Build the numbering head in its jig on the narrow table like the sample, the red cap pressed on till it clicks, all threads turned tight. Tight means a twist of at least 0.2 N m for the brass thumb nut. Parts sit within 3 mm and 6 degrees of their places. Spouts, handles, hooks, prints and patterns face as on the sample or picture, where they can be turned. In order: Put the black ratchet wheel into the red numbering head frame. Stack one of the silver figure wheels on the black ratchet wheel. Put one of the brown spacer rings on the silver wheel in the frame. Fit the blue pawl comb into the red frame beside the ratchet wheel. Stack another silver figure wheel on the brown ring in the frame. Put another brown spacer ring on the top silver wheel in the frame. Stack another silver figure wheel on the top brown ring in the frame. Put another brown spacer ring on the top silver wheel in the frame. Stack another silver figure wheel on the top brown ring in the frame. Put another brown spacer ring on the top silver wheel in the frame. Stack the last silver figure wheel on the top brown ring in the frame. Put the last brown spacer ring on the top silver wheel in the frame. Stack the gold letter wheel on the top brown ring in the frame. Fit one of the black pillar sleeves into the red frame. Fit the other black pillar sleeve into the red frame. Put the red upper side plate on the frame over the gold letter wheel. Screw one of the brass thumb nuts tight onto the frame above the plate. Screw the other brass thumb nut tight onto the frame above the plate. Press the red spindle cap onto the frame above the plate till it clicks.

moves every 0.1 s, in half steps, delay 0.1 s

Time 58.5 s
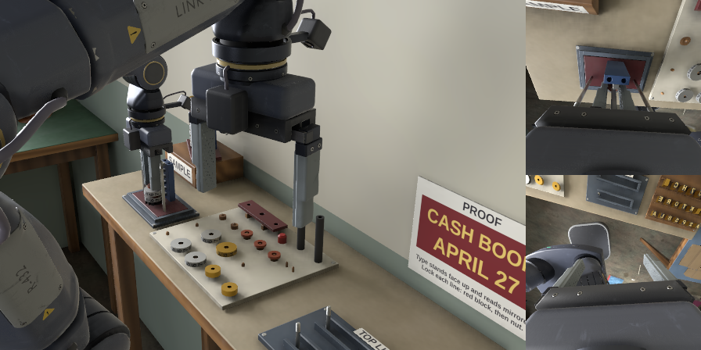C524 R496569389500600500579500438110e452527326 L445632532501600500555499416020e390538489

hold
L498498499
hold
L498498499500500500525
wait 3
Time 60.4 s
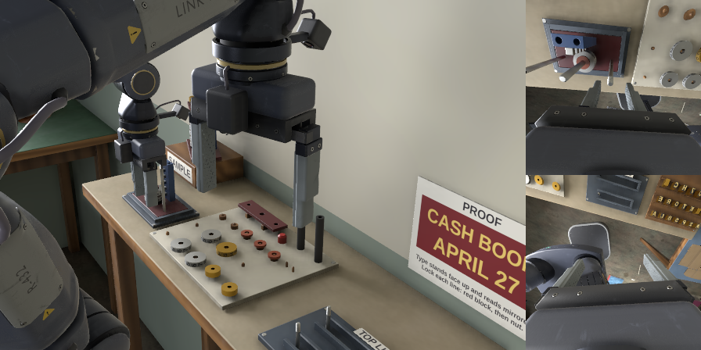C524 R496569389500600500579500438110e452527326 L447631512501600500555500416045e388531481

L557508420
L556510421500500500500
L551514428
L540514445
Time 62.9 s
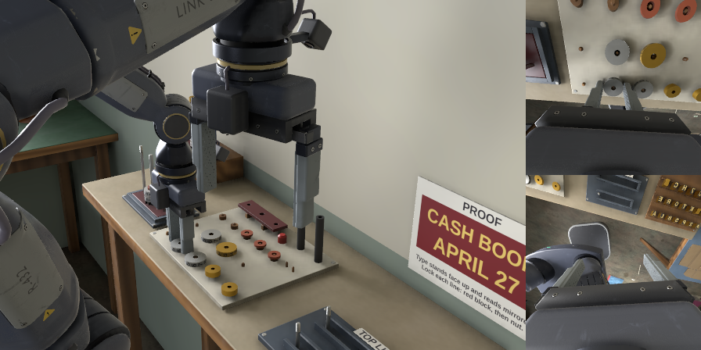C524 R496570389500600500579500438110e452527326 L463641491500600500555500416036e403534477

L499500497500500500490
L499500497500500500490
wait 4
L495486502
L493472508
L488450525
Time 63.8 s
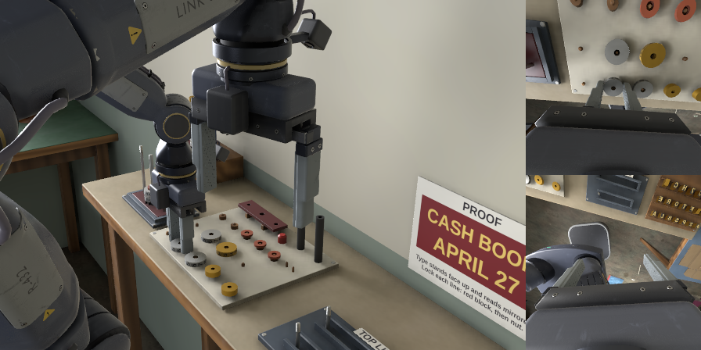C524 R496570389500600500579500438110e452527326 L463639491500600500555500416035e401533476

L480432544
L475420557
L471418561
L471416566
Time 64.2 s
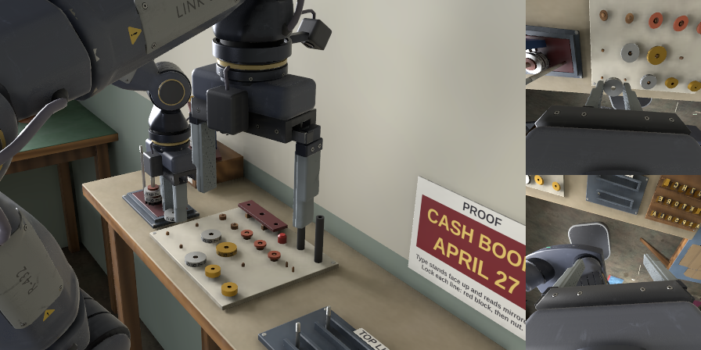C524 R496569389500600500579500438110e452527326 L459625500500600500555500416035e392530477

L469418570
L464436576
L461454584
L459478589
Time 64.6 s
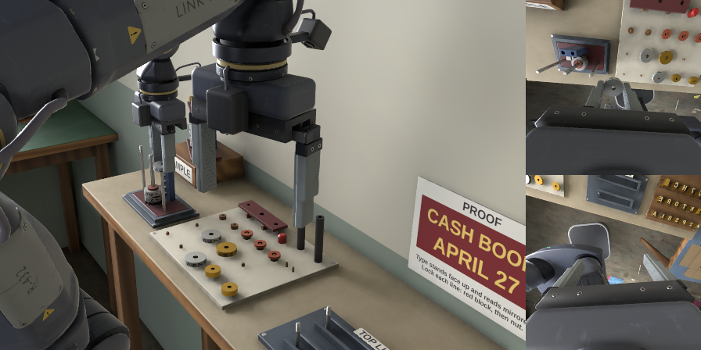C524 R496569389500600500579500438110e452527326 L452610516500600500555500416035e387529479

L462500582
L472512558
L485516533
L493514512
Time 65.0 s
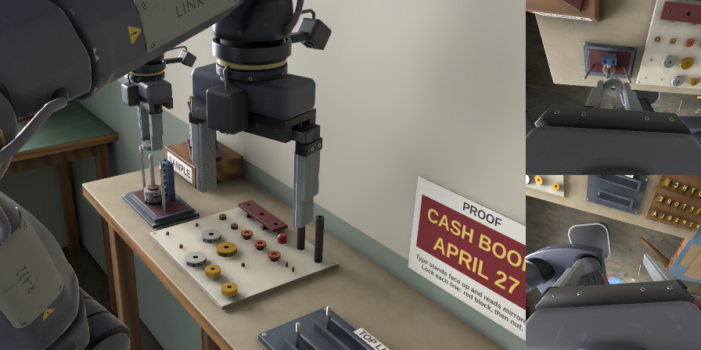C524 R496569389500600500579500438110e452527326 L445610531500600499555499416035e386533484

L497512503
hold
hold
hold
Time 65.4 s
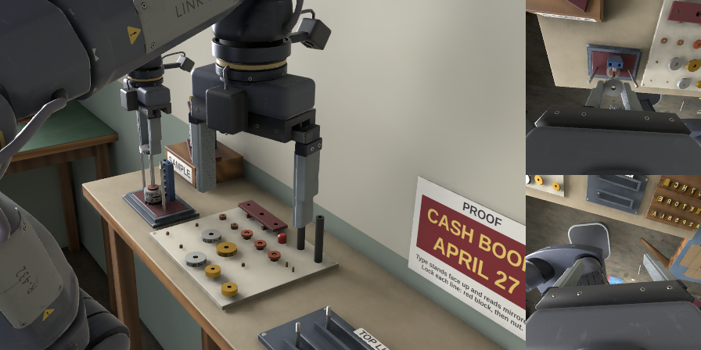C524 R496569389500600500579500438110e452527326 L445612532500600500555500416035e387533484

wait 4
L500506500
L500514500
L498522499
L498528499
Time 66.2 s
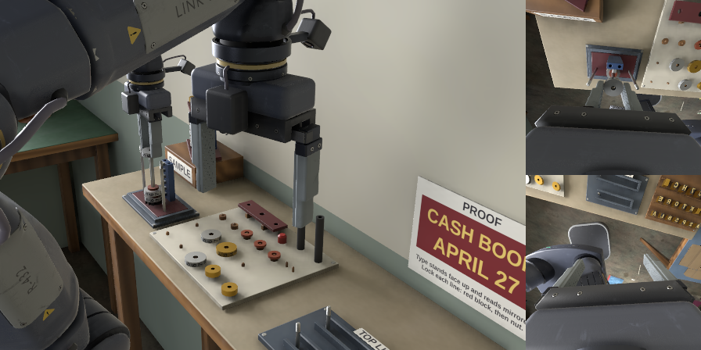C524 R496569389500600500579500438110e452527326 L445615532500600500555500416036e387534485

L498546499
L498558499
L499558497
L499546497
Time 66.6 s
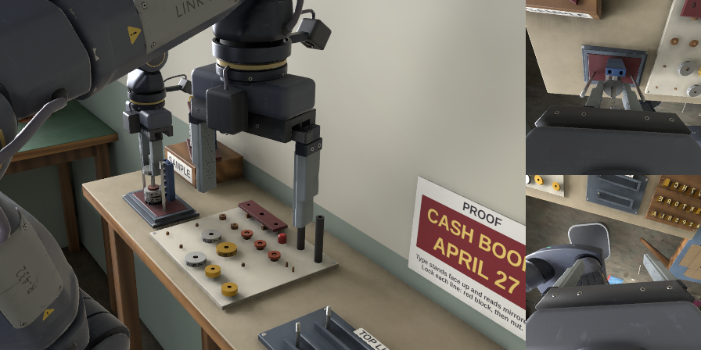C524 R496569389500600500579500438110e452527326 L445626532500600500555500416035e389536487

L498530499
L498516499
hold
hold
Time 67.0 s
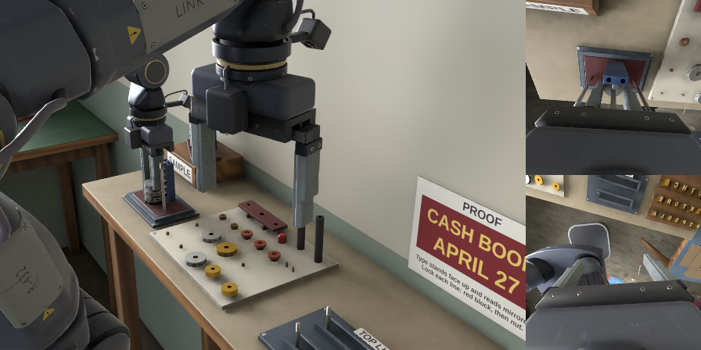C524 R496569389500600500579500438110e452527326 L445631532500600500555500416035e390538488

hold
hold
L498498499500500500510
L498498499500500500506
hold
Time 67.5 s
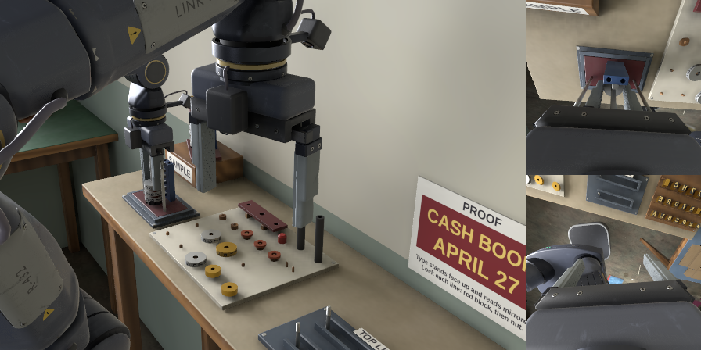C524 R496569389500600500579500438110e452527326 L445631532500600500555500416035e390538488

hold
hold
hold
hold
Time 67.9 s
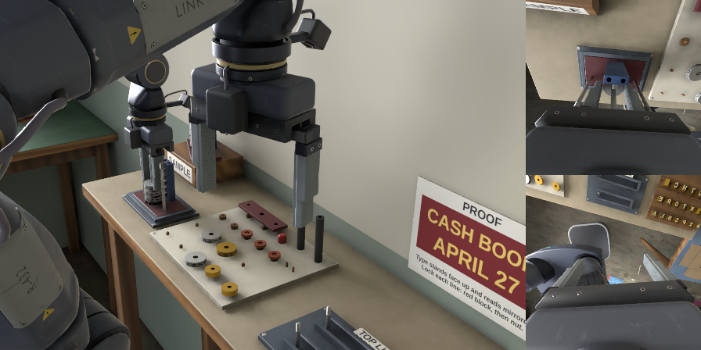C524 R496569389500600500579500438110e452527326 L445631532500600500555500416041e390538488

L499488497500502500500
L499470497500504500500
L500442500500506500500
L501422498500510500500
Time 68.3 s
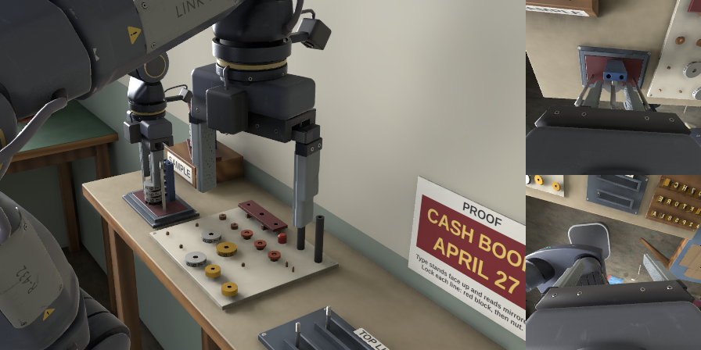C524 R496569389500600500579500438110e452527326 L445624532500600500553500415041e389536487

L508410490500514500500
L524408479500516500500
L550436462500514500500
L571478447500514500500
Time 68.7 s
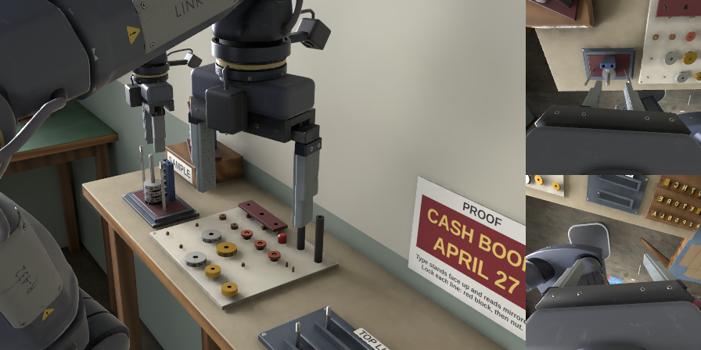C524 R496569389500600500579500438110e452527326 L451607528500600500544500410041e389533483

L578514441500514500500
L578536441500514500500
L572552445500514500500
L570558446501514498500
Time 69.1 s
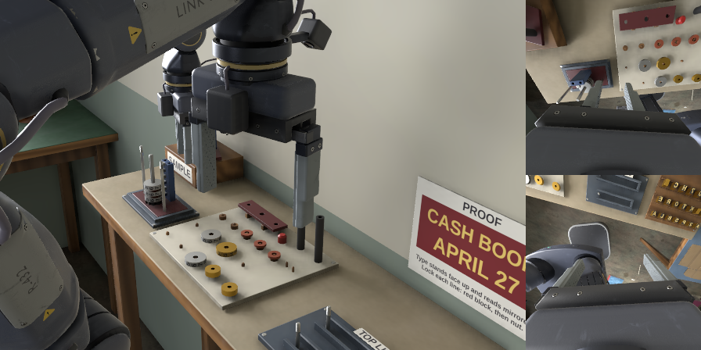C524 R496569389500600500579500438110e452527326 L468614516499600500534500406041e400536482

L566560449501512498500
L569562448500514500500
L567560452500514500500
L565558451501512498500
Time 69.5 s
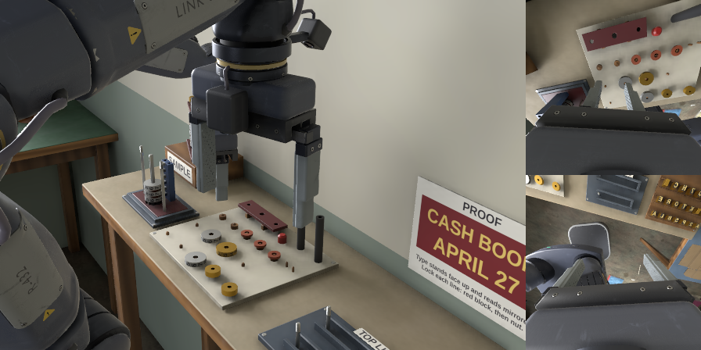C524 R496569389500600500579500438110e452527326 L483627506499600500524500403041e413544481

L552550458501510498500
L536536471501508498500
L519526484
L506516496
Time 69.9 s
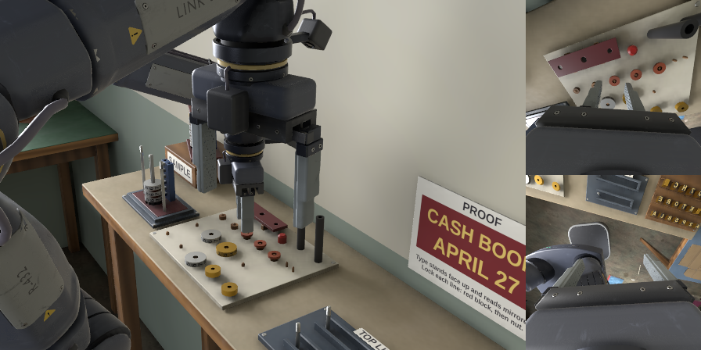C524 R496570389500600500579500438110e452527326 L492636499500600500519500402041e421549479

hold
L496502500
hold
hold
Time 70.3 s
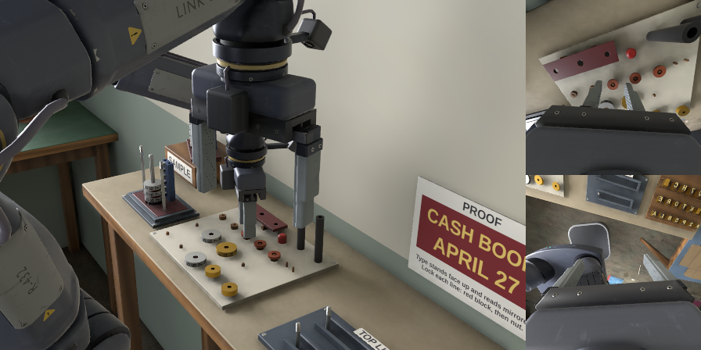C524 R496570389500600500579500438110e452527326 L492637499500600500519500402041e421550479

hold
hold
hold
L497498501
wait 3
L496504498500500500490
L496508498
L497510501
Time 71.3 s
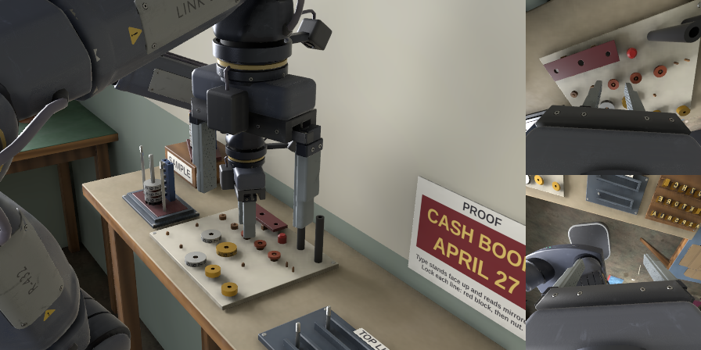C524 R496570389500600500579500438110e452527326 L492638499500600500519500402041e421550479

L499508502
hold
hold
hold
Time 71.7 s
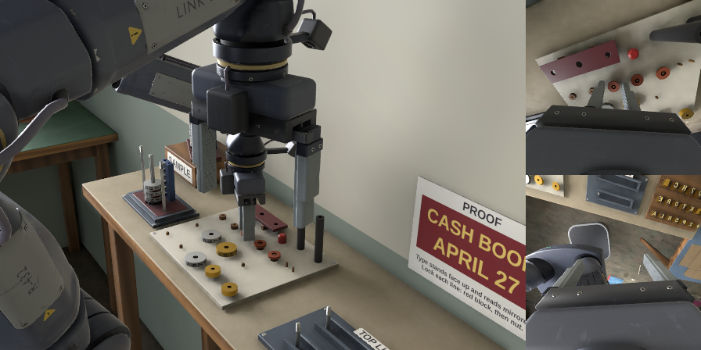C524 R496570389500600500579500438110e452527326 L492640499500600500519500402031e422551480

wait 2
L496498498500500500469
hold
L498498499
hold
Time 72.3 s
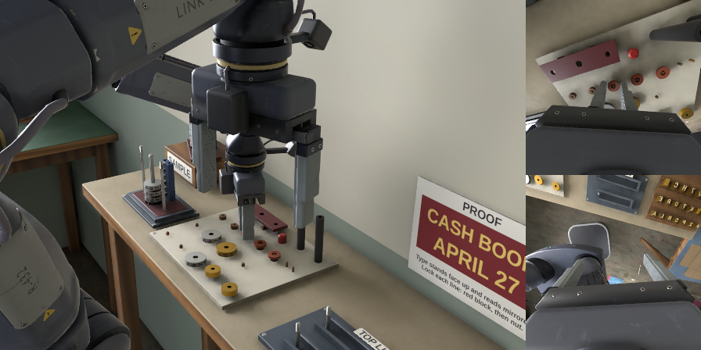C524 R496570389500600500579500438110e452527326 L492639499500600500519500402020e422551480

hold
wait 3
L495488502
L489478506500498500500
L471466518500492500500
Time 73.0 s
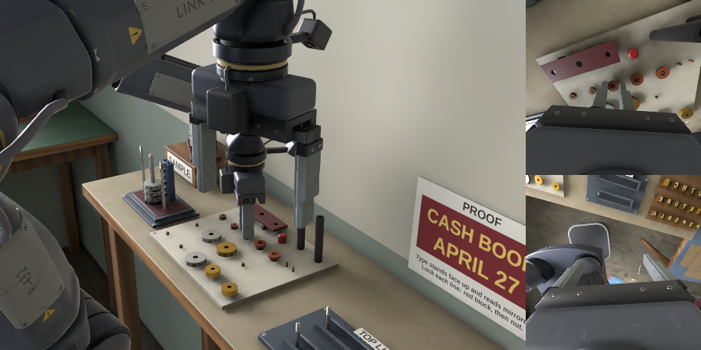C524 R496570389500600500579500438110e452527326 L491638500500600500519500402020e421549480

L452458532500488500500e456472517
L437450543500486500500e443466518
L432446545500484500500
L428442548500482500500
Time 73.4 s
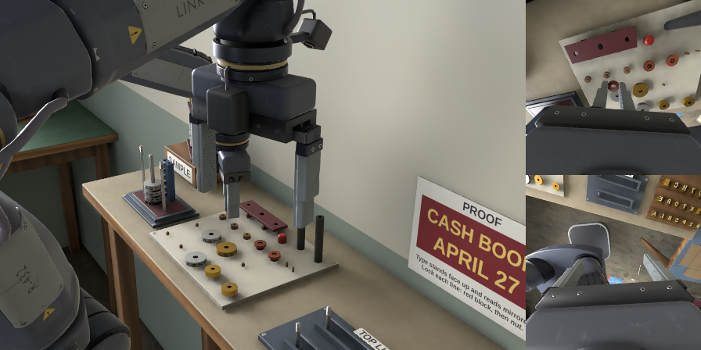C524 R496570389500600500579500438110e452527326 L481629507500600500527500404020e410542482

L426442550500482500500
L425444551500482500500
L426448550499482502500
L425456551499482502500
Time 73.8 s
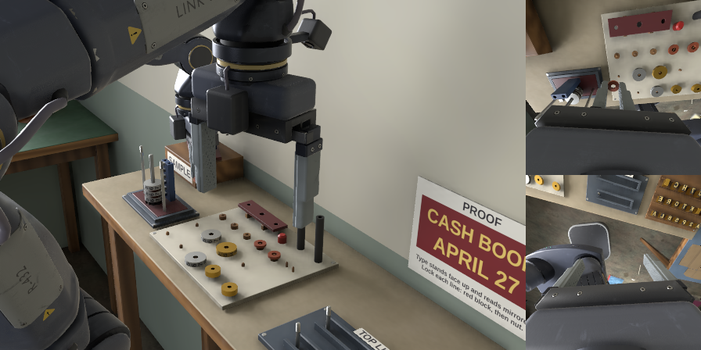C524 R496569389500600500579500438110e452527326 L465617518500600500540500408020e397536483

L422464554500482500500
L425476551500484500500
L434486544500486500500
L455498531500490500500
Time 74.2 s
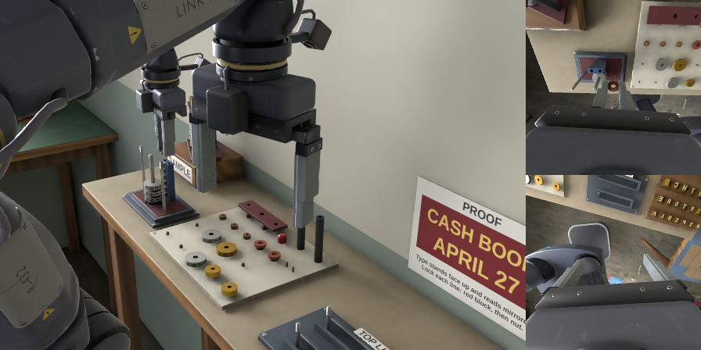C524 R496569389500600500579500438110e452527326 L450611529500600500551500414020e388533483

L473506519
L489510506502498501500
L496510500
hold
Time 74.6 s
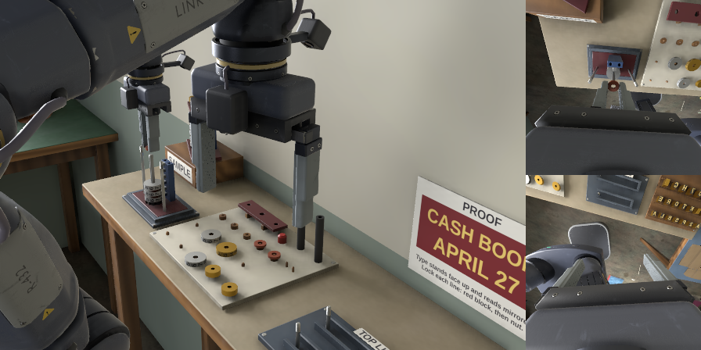C524 R496569389500600500579500438110e452527326 L445612532500600500555500416020e386533484

hold
hold
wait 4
L499506497
L497512497
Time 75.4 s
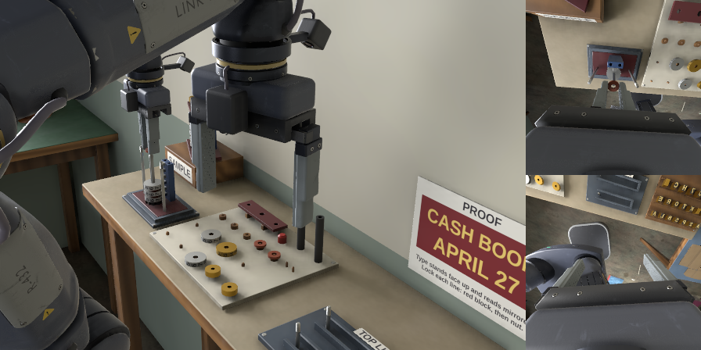C524 R496569389500600500579500438110e452527326 L445613532500600501555501416020e386533484

L496518498
L496524498
L498540499
L498552499
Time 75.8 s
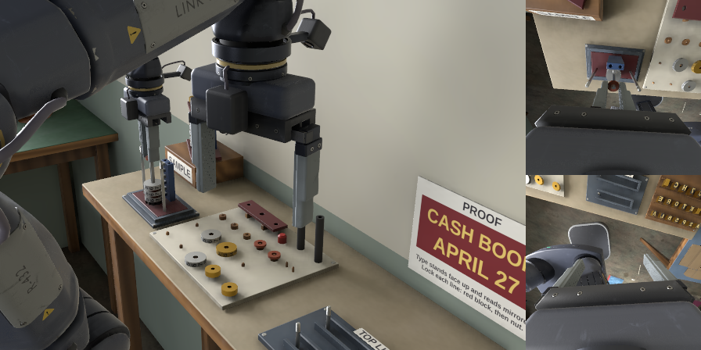C524 R496569389500600500579500438110e452527326 L445619532500600501555501416020e387534485

L498550499
L498540499
L498526499
L498514499
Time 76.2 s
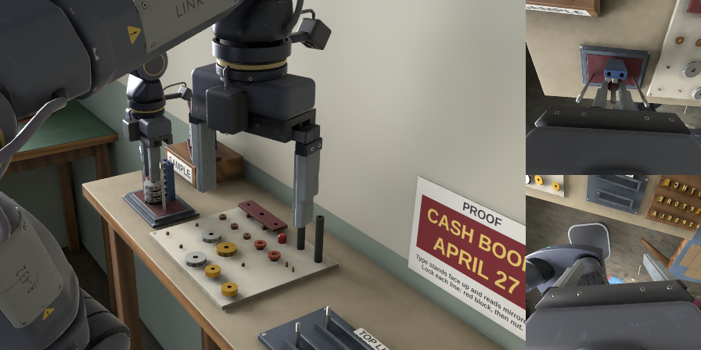C524 R496569389500600500579500438110e452527326 L445628532500600501555501416020e389537488

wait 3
L499500497500500500525
hold
hold
L498498499
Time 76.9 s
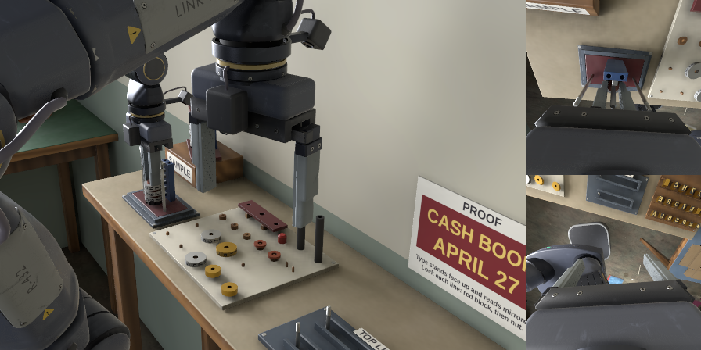C524 R496569389500600500579500438110e452527326 L445629532500600501555501416025e389537488

hold
hold
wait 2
L498492499
L498480499
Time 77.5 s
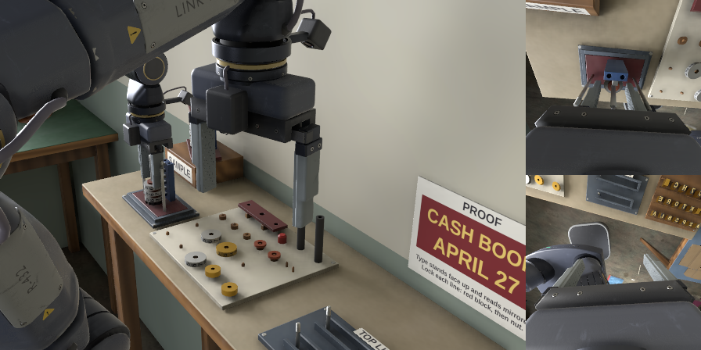C524 R496569389500600500579500438110e452527326 L445629532500600501555501416045e389537488

L498456499
L500430500
L508416490
L521412474
